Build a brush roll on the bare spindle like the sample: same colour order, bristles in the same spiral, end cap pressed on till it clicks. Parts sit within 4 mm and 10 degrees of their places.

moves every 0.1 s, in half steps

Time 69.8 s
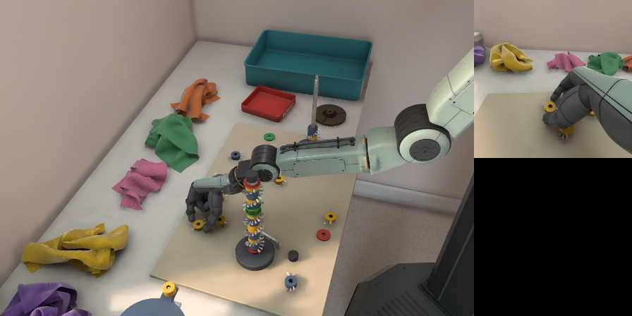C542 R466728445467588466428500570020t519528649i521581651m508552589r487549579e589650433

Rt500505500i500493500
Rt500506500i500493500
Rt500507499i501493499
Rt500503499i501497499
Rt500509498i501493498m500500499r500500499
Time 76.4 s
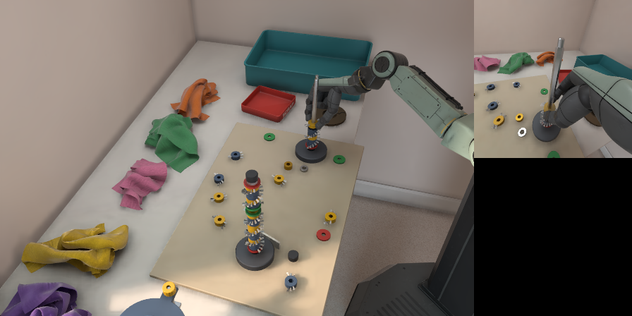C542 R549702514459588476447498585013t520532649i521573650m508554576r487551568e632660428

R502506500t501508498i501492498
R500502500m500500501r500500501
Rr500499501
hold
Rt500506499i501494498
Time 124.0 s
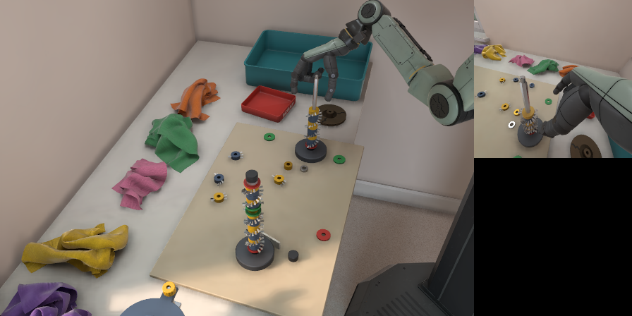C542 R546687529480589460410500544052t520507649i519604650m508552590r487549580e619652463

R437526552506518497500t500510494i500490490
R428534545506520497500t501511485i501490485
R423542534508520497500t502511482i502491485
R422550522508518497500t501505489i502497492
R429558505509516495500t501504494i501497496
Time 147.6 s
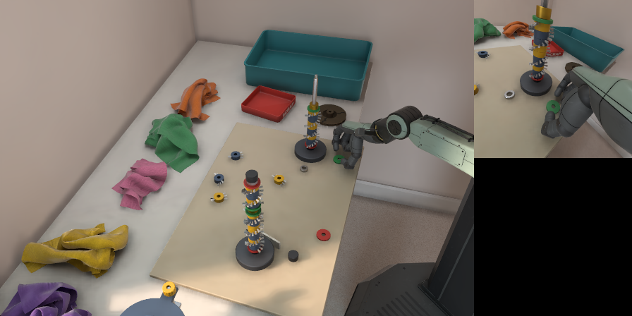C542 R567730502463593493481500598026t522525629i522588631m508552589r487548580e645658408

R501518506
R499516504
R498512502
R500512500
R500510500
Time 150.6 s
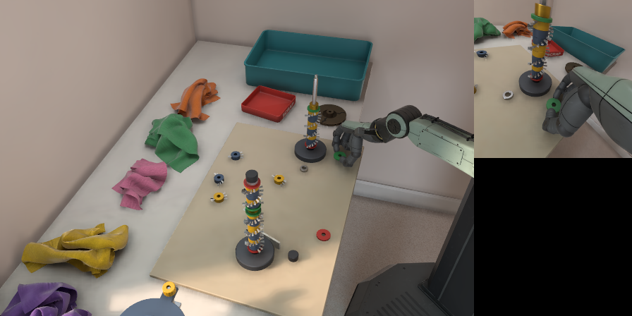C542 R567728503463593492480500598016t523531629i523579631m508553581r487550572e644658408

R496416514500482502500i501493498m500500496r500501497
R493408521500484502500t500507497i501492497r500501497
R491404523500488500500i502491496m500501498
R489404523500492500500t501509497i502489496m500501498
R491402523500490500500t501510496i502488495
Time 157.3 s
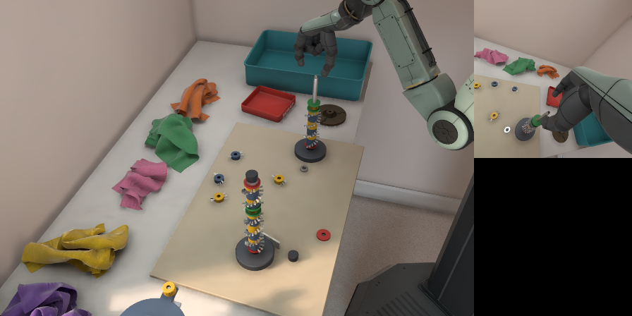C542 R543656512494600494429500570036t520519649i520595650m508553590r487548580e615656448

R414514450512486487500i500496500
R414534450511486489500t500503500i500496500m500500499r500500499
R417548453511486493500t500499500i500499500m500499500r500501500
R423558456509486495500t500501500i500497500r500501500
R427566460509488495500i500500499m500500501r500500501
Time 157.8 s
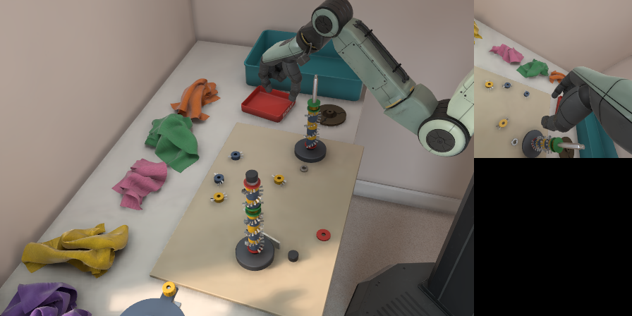C542 R521668499504600504420501560032t520520649i520591650m508552589r487549580e607655443

R428572462509488495500t500501500
R430574465506488497500i500501500
R432576467506488499500
R435580469506488499500
R435582471506488499500
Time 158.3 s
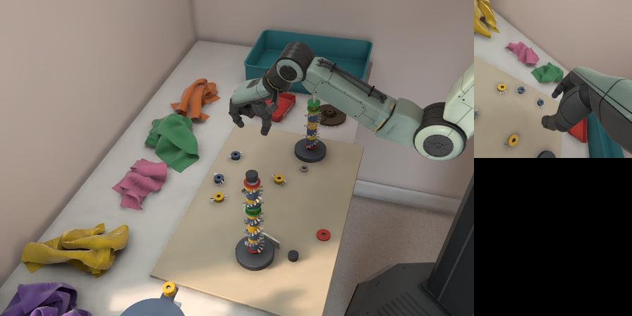C542 R502689490508599511414501551032t520521649i520592650m508552590r487548580e603655439

R437582474506488499500
R439584474506486499500
R441586476508486499500
R442586480508486499500
R447580485508486499500
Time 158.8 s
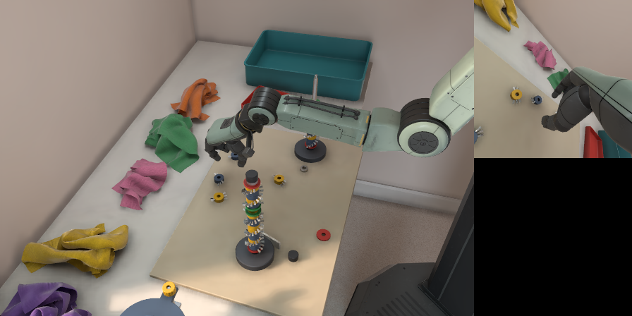C542 R485712484510598520408501539032t520521649i520592650m508553590r487548580e593651439

R459570491506488501500
R472556498506490501500
R484538502504494501500
R494518503502498502500
R500506502
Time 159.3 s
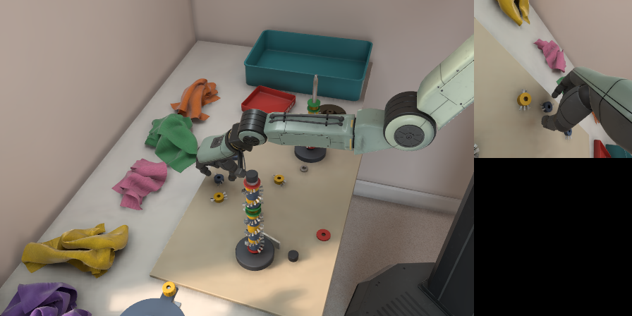C542 R479723483509597524406500533032t520521649i520592650m508553590r487548580e585647440

hold
R500500502500500500500
hold
hold
hold
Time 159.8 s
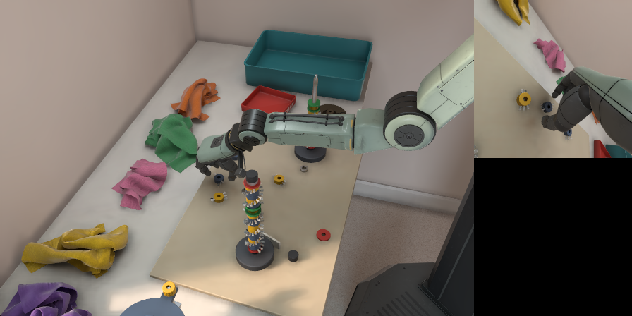C542 R479723483509597524406500533032t520521649i520592650m508553590r487548580e585647440

R499506506t500503500i500497500
R496514514t500505500i500495500
R494518515i500495500
R494520511t500504500i500495500
R497516506t500504500i500495500
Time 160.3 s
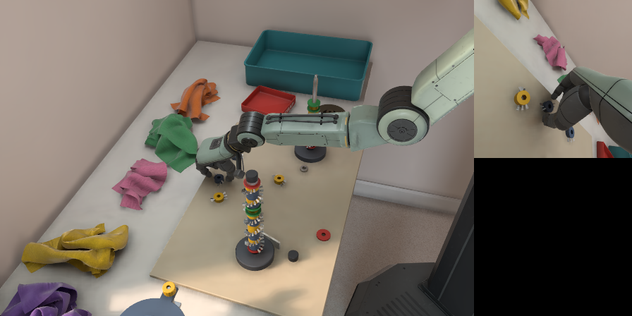C542 R478726486509597524406500533025t520526649i520587650m508553590r487548580e582645442

R500512502t500504500i500495500
Rt499504500i500495500
Rt500504500i501495500
Rt500504500i501494500
Rt500505500i501493500
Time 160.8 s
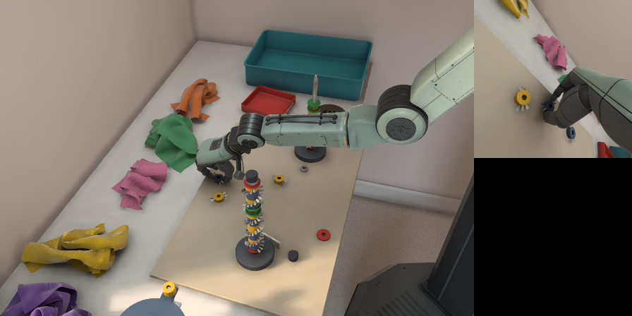C542 R478728487508597524406500533016t520532649i520581651m508553590r487548580e581644442

Rt500505500i501493500
R502504498t500505500i501492499
Rt500502499i501494498
R502502498t501507498i502489497m500500497r500500497
R502488498t501513496i502484495m500499496r500500496
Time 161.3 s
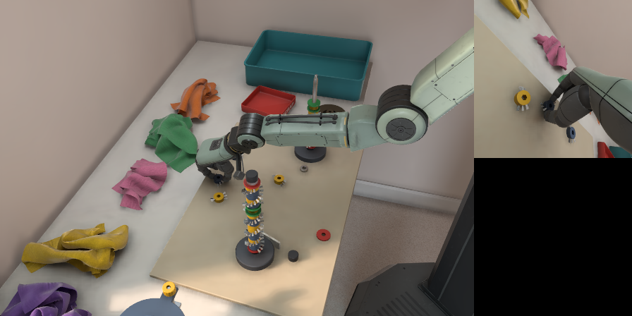C542 R478727487508597524406500533012t519534649i521577650m508553588r487548579e581644442

R504470501t501516495i502483495
R511446508500498500500t501511497i501489497m500500496r500500496
R524430513502494500500t501507499i501493499m500500496
R538424519502492498500t501508498i501492498m500500496r500500497
R548424522500492498500t502511497i502489497m500500496r500500497
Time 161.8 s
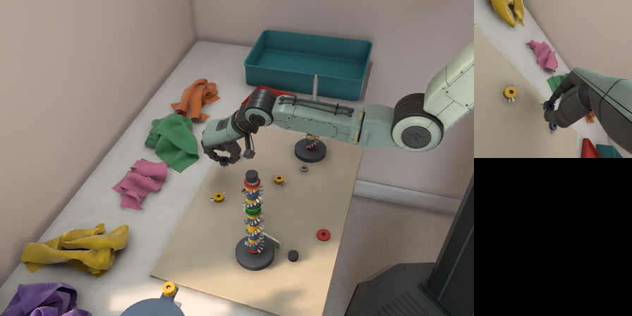C542 R484711490507596526404500529011t519534648i521577650m508552582r487549573e590649441

R555422527500492498500t502513497i502487497m500500496r500501497
R563422530502490498500t502515496i502486496m500500496r500501497
R565422531502490498500t502516496i502485496m500500496r500501497
R567422531500490498500m500501497
R567422531500488498500r500501498
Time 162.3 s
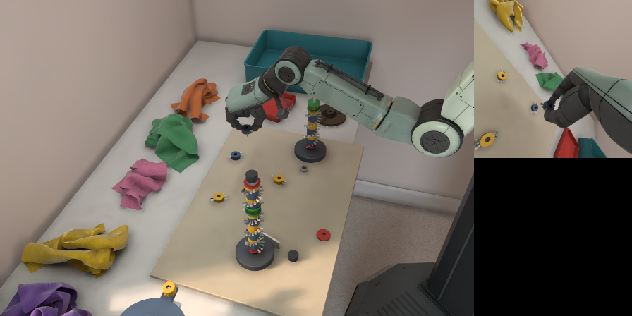C542 R500691497505596527402499520011t519534648i521576650m508553577r487550569e602654442

R567424531500486498500m500502499r500502499
R567424531500486498500
R567422531500486498500
R567422531498484498500
R568422533498482498500
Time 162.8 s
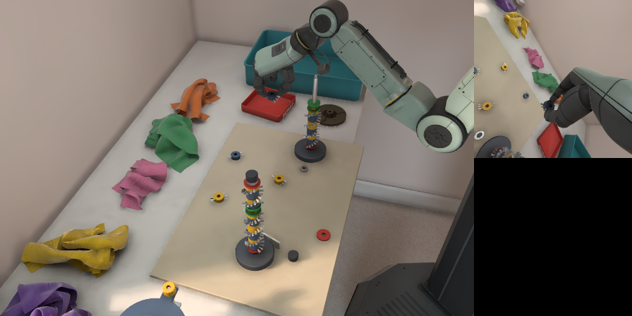C542 R520668506500596528400499504012t519535648i521576650m508554576r487552568e607655446

R570426535498480498500
R574432538498480498500
R581448541496482497500
R587468542496482497500
R584488533498486498500
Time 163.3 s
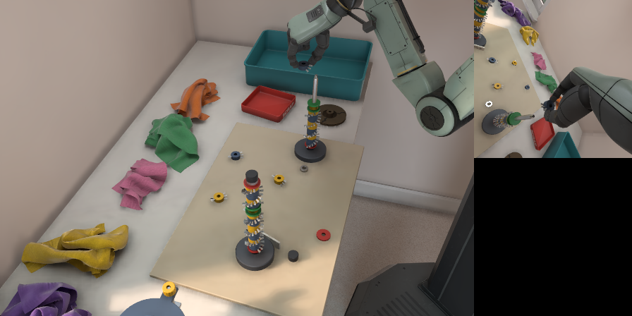C542 R539654516496596527401499487012t519535648i521576650m508554576r487552568e610653456

R574506522498490498500
R555512511498492498500
R533510506t503514497i502486496r499500499
R518506504t503512497i502488496
Rt502508498i501493498
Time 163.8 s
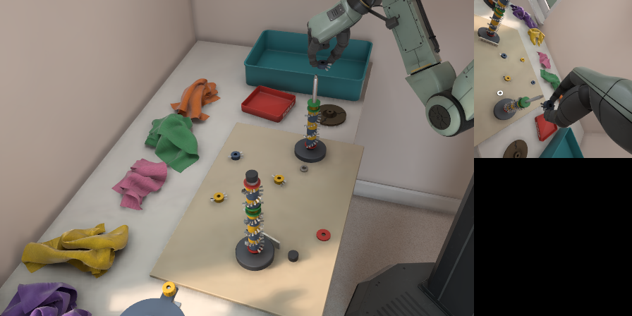C542 R552656519495597526402500481012t520534649i521576650m508554576r486552567e616654457

R502502500t501507498
Rr500500501
Rm500499501
hold
hold
R493500491
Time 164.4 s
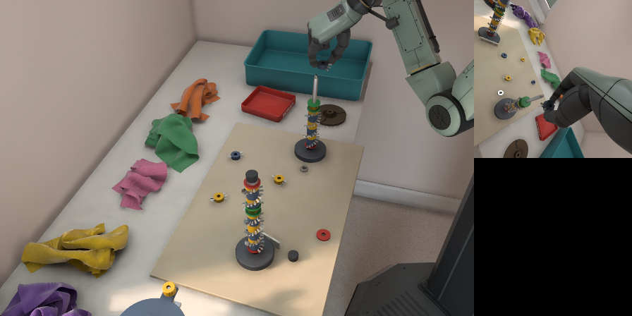C542 R552656519495597525402500482012t520534648i521577650m509553577r486552568e616654457

R486500482
R483500478502502500500
R483502478502504502500
R486504482
R491506489
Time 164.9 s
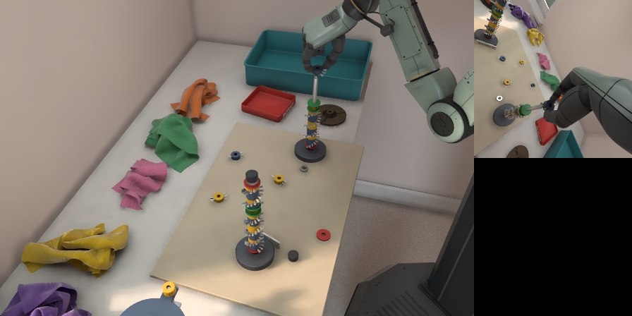C542 R548657513495596526401500483012t520534648i521577650m509553577r486552568e616655453

R497508496
R498510498
R500512498
R500514498
R500514500
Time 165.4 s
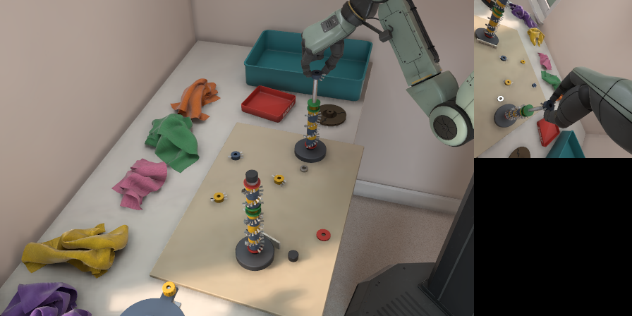C542 R548660513495596526401499483012t520534648i521577650m509553577r486552568e617656451

R500518500
R500530500
R500540500498500500500
R500530502486500498500t500509498i501491498
R499510506474500497500t501511498i502490498
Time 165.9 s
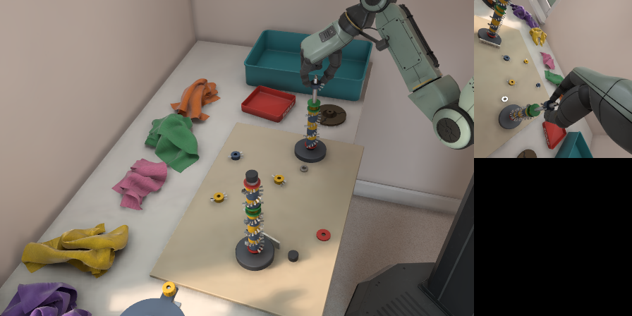C542 R547668513496598519401499483012t519534648i521577650m509553577r486552568e618656449

R499502508468500496500t501509498i501491498m500501499r500500499
R499502508467500494500t502507499i501492498
R499502508467500494500
R499504508466500496500m500500501r500500501
R501516506466500496500i501493498
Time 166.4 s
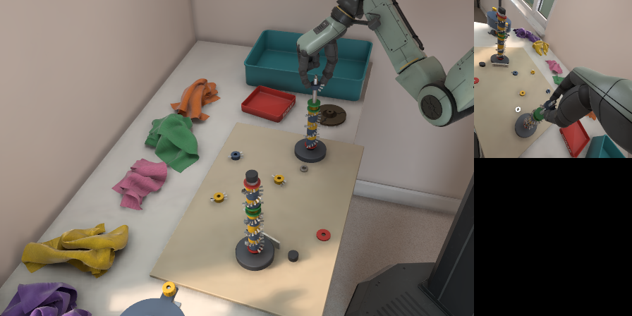C542 R547669514501600491401499483013t520534649i521577650m509554576r486552567e613651462

R501532506469502494500
R499544506476502495500t500509498i501491498
R500548502486500498500t501510497i502489497m500500499r500500499
R500538500t501512497i502488497
R500524500t501510497i502489497
